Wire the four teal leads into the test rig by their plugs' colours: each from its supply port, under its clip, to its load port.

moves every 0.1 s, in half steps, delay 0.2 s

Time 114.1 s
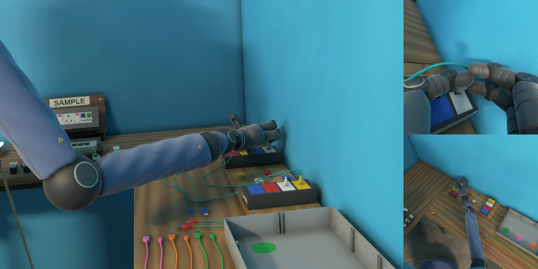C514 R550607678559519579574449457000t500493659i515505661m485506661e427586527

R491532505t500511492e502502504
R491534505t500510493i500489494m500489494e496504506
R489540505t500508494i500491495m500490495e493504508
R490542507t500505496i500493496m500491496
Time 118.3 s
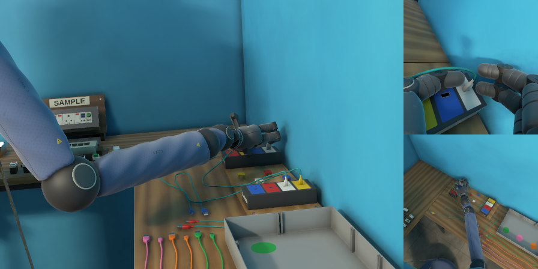C514 R547609678558524578578455456016t500480658i515519660m485519660e426586527

R479460477497500499500
R483466484490496494500
R486476491478492489500
R483482489462486479500
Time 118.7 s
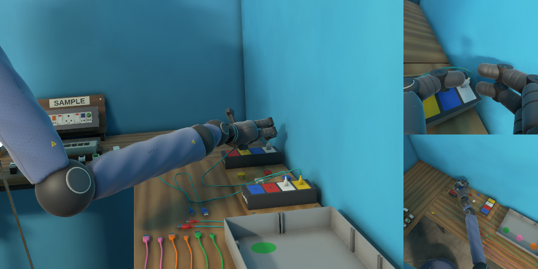C514 R544603673558525578578455456016t500480658i515519660m485519660e424586520

R475484481448482473500
R470484477442478471500e568444449
R468486476443474473500e571438455
R468488476444470475500e571436464
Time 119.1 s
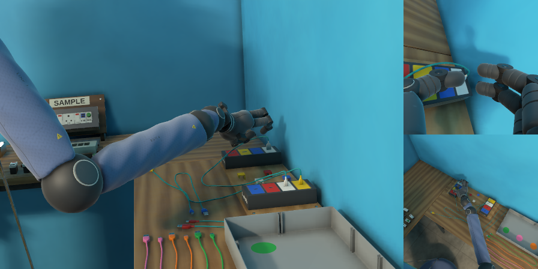C514 R540600670556536575573436477016t500480658i515519660m485519660e432581512

R468490478445466476500e570434475
R469492480445464476500e571432484
R470492477446462478500e571432493
R468492478448460482500e572432504
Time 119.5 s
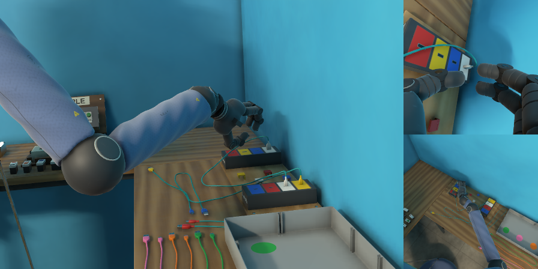C514 R533598665550554567558421520016t500480658i515519660m485519660e446568504

R468490478449458484500
R469490480449454484500
R468492481450452485500
R469492480452450489500
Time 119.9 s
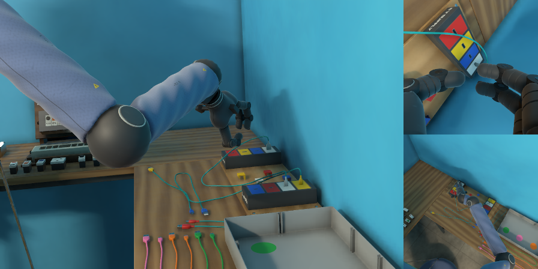C514 R527598659543570557534429561016t500480658i515519660m485519660e459555503

R469490480453450492500
R469490480454448494500
R468492481455446496500
R468492481456444498500
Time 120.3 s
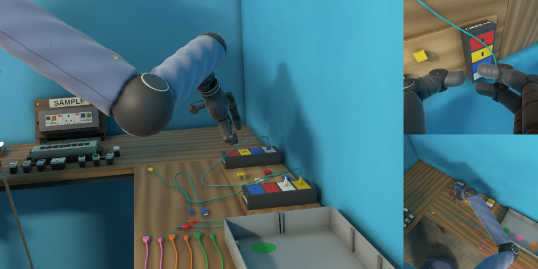C514 R520597654533583545500453588016t500480658i515519660m485519660e471541508

R468492481460444500500
R469492482463444503500e546424546
R469492482464446505500e553396542
R470492482467444506500e556376543
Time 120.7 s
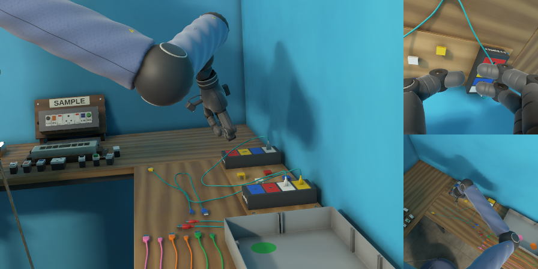C514 R514596649522593530462481590016t500480658i515519660m485519660e480529517

R468492481469442509500e551368548
R468492481470442511500e545366553
R471490483473444514500e536370562
R478494487480456513500e524396551
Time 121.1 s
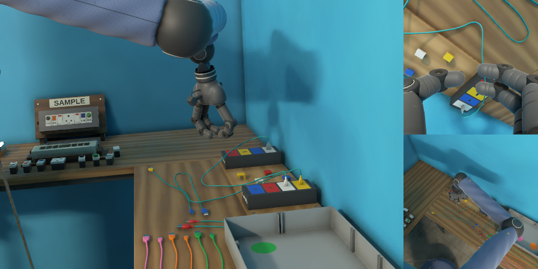C514 R507596644511598514428498569016t500480658i515519660m485519660e491505525

R484494490485470510500e514422540
R488496495492484506500e507458526
hold
hold
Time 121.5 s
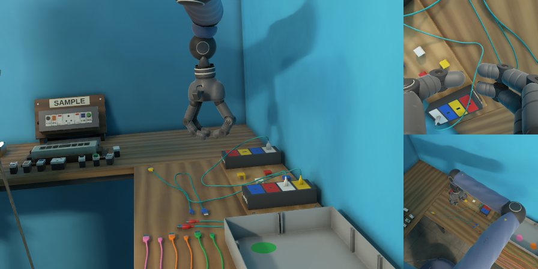C514 R502595640502600501410501543016t500480658i515519660m485519660e497483535

hold
hold
R493502504496488497500e502482517
R488510504495472494500e505454536
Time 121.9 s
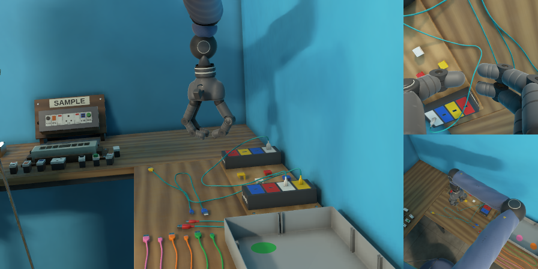C514 R502595640500600500408500540016t500480658i515519660m485519660e497481537

R480518506491456491500e504434552
R472526503488444490500e501448560
R472528503484438490500e498470562
R471532501482436491500
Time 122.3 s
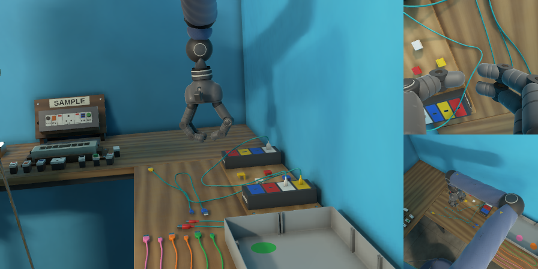C514 R500598640504600496403505522016t500480658i515519660m485519660e498472543

R473528505481438489500
R471532504480438492500
R471530504477438494500
R472530503475440495500
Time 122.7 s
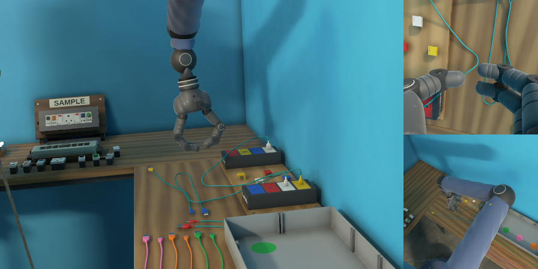C514 R495605640515598489404512476016t500480658i515519660m485519660e497468557

R472530503473442496500e483500581
R475526504474446498500e481500577
R481518503481460498500
R487512502487474497500
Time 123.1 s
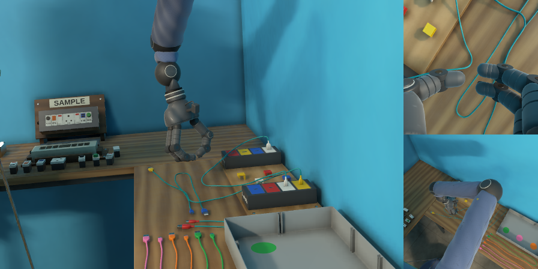C514 R489612641525595481425507434016t500480658i515519660m485519660e494468573

R493504499493488499500
hold
R498498501500500500500
hold
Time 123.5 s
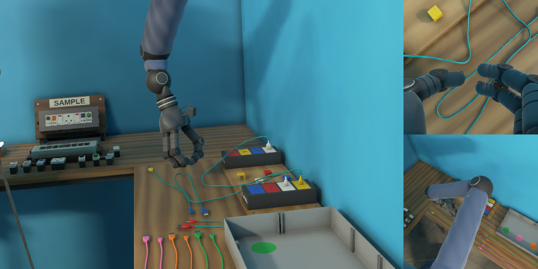C514 R487615641531592478441500419016t500480658i515519660m485519660e491468582

R500500500501500502500
R512508494505494511500
R526516485513488520500
R536520477515484526500
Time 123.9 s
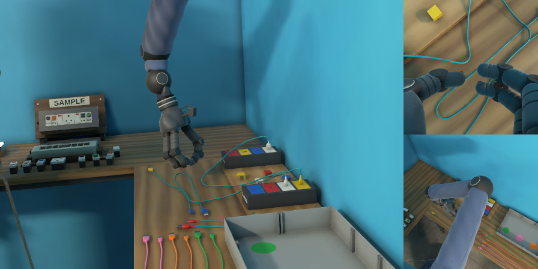C514 R487615641530593478441500419016t500480658i515519660m485519660e492468581

R536520477516484528500
R535520480517484529500
R532522484516484528500
R525530487515486520500
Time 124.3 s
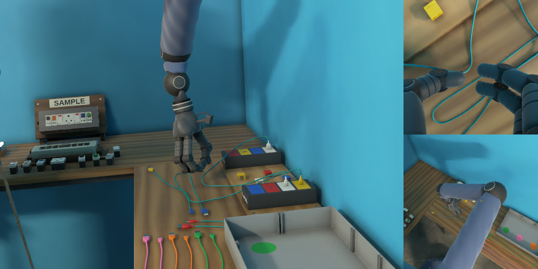C514 R494620637516598489450498413016t500480658i515519660m485519660e496470562

R516538492511492512500
R506536495505496506500
R501526497
R498512501
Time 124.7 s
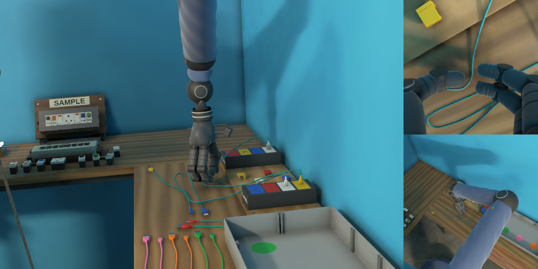C514 R499625635502600498458499409016t500480658i515519660m485519660e497475549

hold
hold
hold
hold
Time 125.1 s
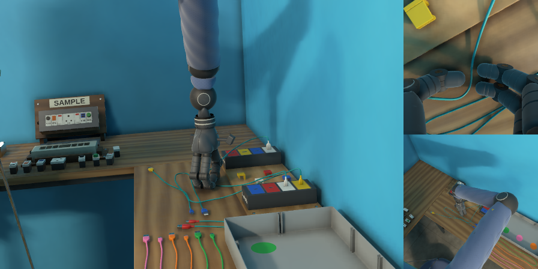C514 R499630634501600500459500409016t500480658i515518660m485518660e497478548

hold
Rm500499500
hold
hold
R499502503
R499504503
Rm500500501
Rt500500501
Ri500499500m500501501
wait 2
R498502501t500499501
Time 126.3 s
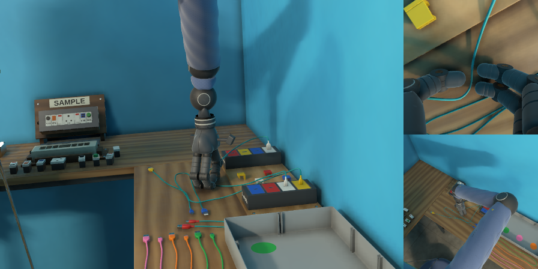C514 R499631634500600500459500409014t500481658i515518660m485518660e497478548

R497500499t500503501i500496500m500497501
Rt500504501m500496501
Ri500495500m500495500
Rt500504500i500495500m500495500
Rt500504500i500495500m500495500
Ri500495500m500495500
